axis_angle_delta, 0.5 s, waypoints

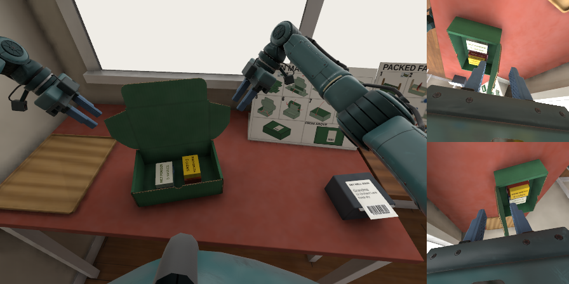R 623 -161 227, -6 53 -85, -100 -5 3, 44. L 601 262 226, 0 -53 -85, 100 5 -3, 44. Base. Head -8 44. Camera 110 -11 569, 71 -10 -70, -14 -99 0

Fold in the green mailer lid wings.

right position: -0.3 3.0 -4.7; rotation: 0.02 0.06 -1.00 1.0; gripper: 2.4
left position: 0.2 -2.8 -4.6; rotation: 0.02 0.09 -1.00 0.6; gripper: 2.4
base: 0.0 0.0 0.0
